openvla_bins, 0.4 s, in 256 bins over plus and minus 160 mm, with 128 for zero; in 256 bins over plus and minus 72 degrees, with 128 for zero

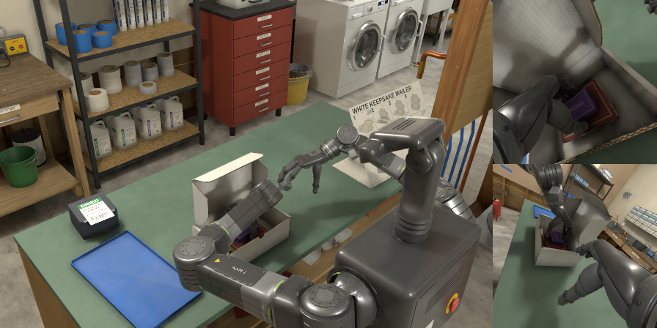R 170 75 1526, -30 90 30, -91 -19 -36, 96, tips 15 -12 123, 21 104 125, 4 106 125, -13 107 122, -28 104 103. L -9 198 1452, -2 84 54, 67 41 -62, 66, tips 15 -6 125, 21 -87 126, 4 -88 126, -12 -87 122, -27 -89 109. Base. Camera 1869, 1 -84 -54

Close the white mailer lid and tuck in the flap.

120 136 131 129 114 128 255 128 128 128 128 128 128 128 128 128 128 128 128 128 128 128 144 86 77 133 126 132 149 128 120 128 128 132 128 128 132 128 128 129 128 128 129 128 128 128 128
